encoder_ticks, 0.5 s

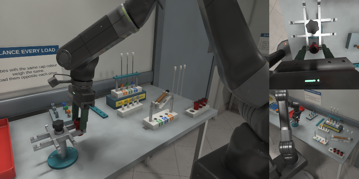R joints -49 43 80 9 51 124, 449 396 125, -2 16 -99, 99 17 0, 57. Torso joints 456. Camera -81 495 443, 80 -49 -36, -51 -86 3
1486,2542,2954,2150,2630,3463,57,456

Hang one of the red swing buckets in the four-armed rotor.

1486,2556,2956,2152,2614,3460,47,456
